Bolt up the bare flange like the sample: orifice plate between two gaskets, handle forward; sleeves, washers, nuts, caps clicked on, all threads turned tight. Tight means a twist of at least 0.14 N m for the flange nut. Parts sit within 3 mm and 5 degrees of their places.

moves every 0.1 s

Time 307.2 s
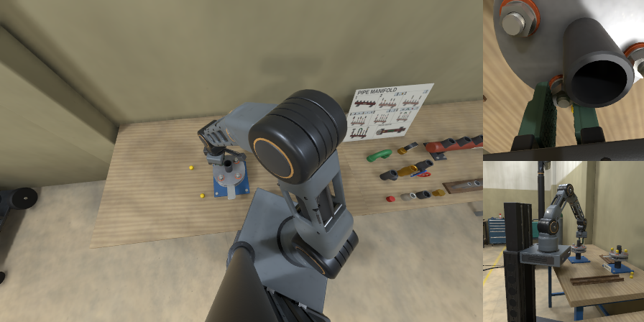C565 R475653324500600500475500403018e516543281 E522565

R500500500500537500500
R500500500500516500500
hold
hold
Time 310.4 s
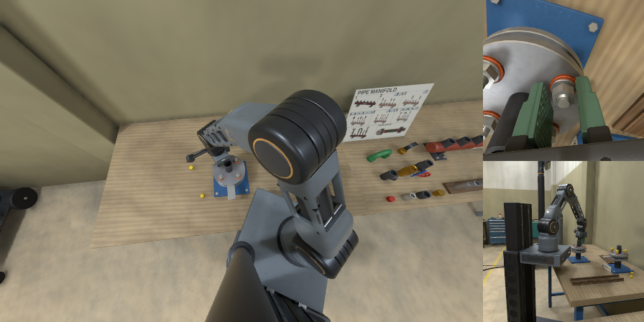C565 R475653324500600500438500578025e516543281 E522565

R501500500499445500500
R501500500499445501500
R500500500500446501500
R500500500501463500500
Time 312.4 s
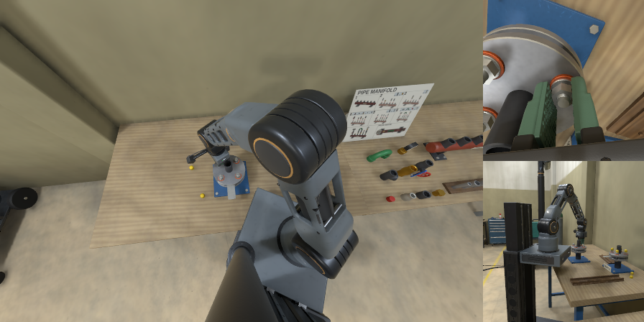C565 R475653324500600500449500586018e516543281 E522565

R500500500500555500500
R500500500500555499500
R500500500500555499500
R500501500500556500500
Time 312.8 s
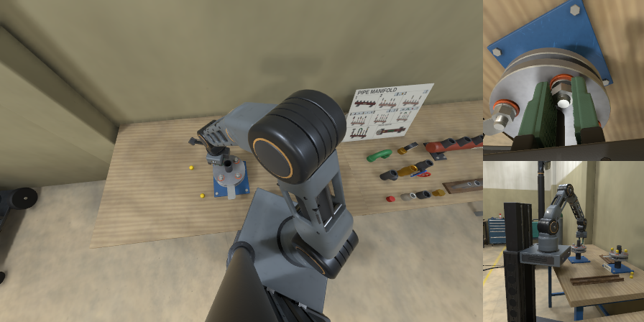C565 R475653324500600500517500599018e516543281 E522565

R500501500500556500500
R500501500500555500500
R500500500500555500500
R500500500500555500500
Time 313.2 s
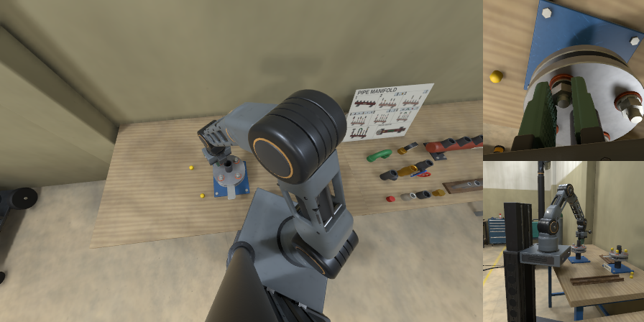C565 R475653324500600500588500547018e516543281 E522565

R500500500500555500500
R500500500500555500500
R501500500500555499500
R501500500500555499500
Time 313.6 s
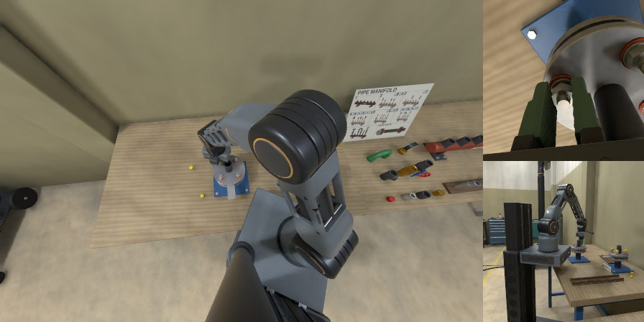C565 R475653324500600500595500469018e516543281 E522565

R500500500500555500500
R500500500500556500500
R500500500500556500500
R500500500500555500500
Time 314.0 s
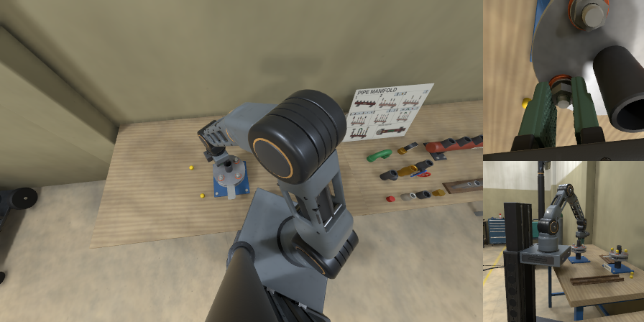C565 R475653324500600500543500410018e516543281 E522565

R500500500500555500500
R500500500500555500500
R500500500500555500500
R500501500500554500500
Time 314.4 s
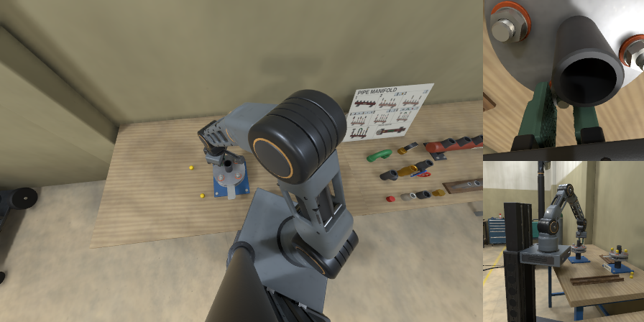C565 R475653324500600500475500403018e516543281 E522565

R500501500499537500500
R500500500499516500500
hold
R501500500500500500500
hold
R500500500500500500510
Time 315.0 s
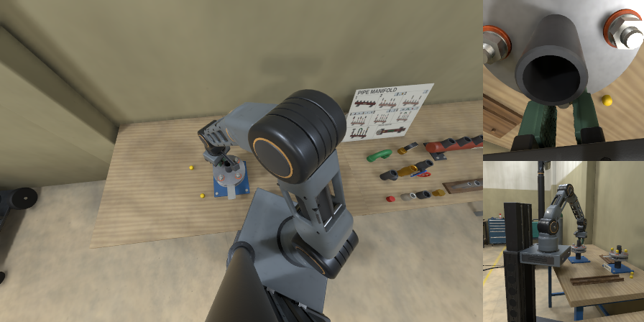C565 R475653324500600500444500417018e516543281 E522565

R500500500500500500507
hold
hold
R501500500500498500500
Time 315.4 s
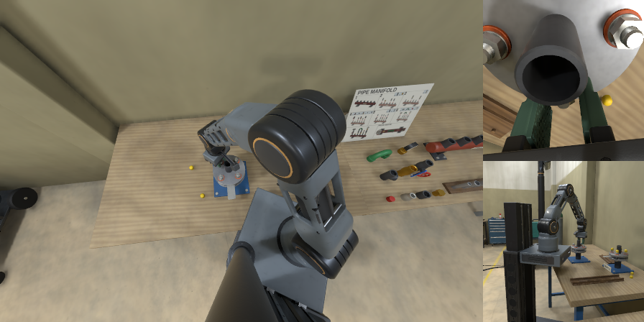C565 R475653324500600500444500417025e516543281 E522565

R501500500500482500500
R500500500500461500500
R500500500500448500500
R500500500500445500500
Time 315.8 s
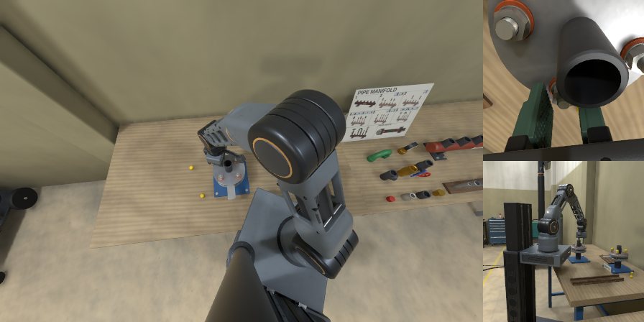C565 R475653324500600500488500401025e516543281 E522565

R500500500500445501500
R500500500500445501500
R500500500500445500500
R500500500500445500500
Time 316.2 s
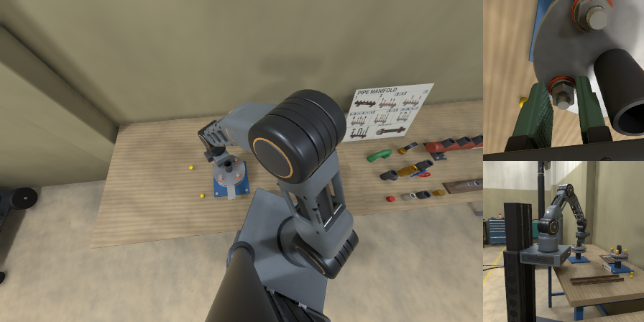C565 R475653324500600500563500423025e516543281 E522565

R500500500500445500500
R501500500500445500500
R500500499500445500500
R500500499500445501500
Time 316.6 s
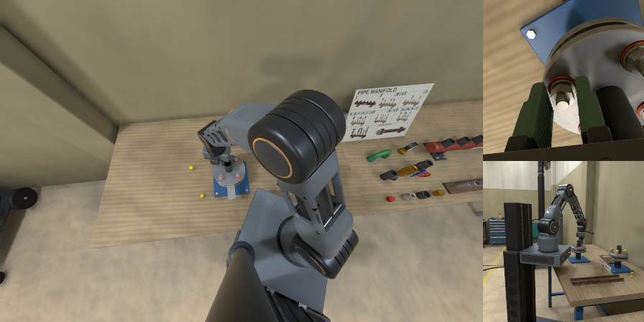C565 R475653324500600500600500492025e516543281 E522565

R500500500500445500500
R501499501500445500500
R500500500500445500500
R500500500500445500500
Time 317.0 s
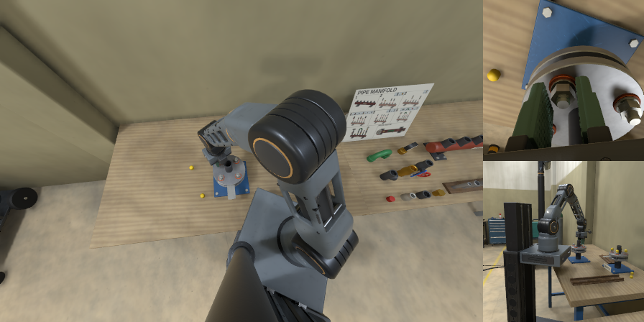C565 R475653324500600500575500566025e516543281 E522565

R500500500500445500500
R500500500500445500500
R500500500500445500500
R500500500500445500500
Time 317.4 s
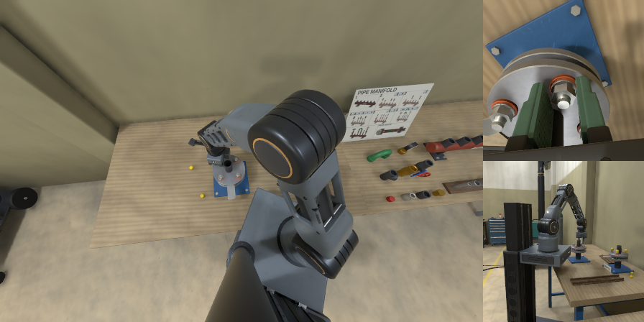C565 R475653324500600500504500600025e516543281 E522565

R500500500499445500500
R500500500499445500500
R500500500500445501500
R501500500500445501500
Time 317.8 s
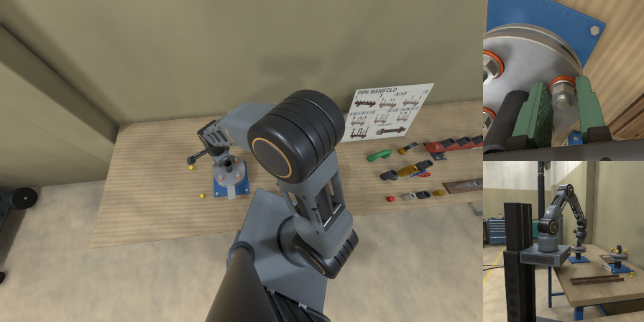C565 R475653324500600500431500572025e516543281 E522565

R501499500500445500500
R500499500500446500500
R499500500500463501500
R500500500500484501500
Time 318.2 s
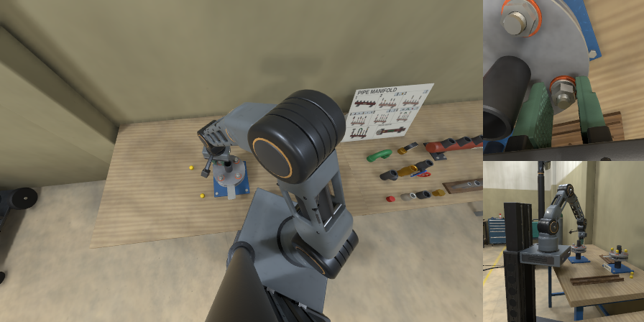C565 R475653324500600500400500510025e516543281 E522565

hold
hold
R500500500500500500475
hold
hold
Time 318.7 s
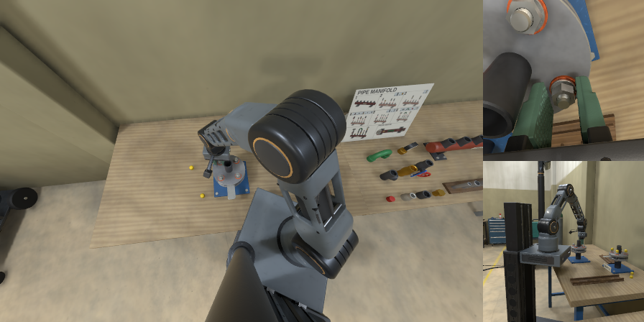C565 R475653324500600500400500506024e516543281 E522565

hold
hold
hold
R500500500500502500500
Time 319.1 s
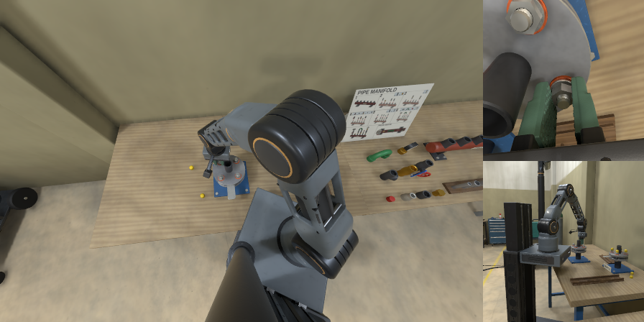C565 R475653324500600500400500507018e516543281 E522565

R500500500500518500500
R500500500500539499500
R500500500500552499500
R500500500500555499500
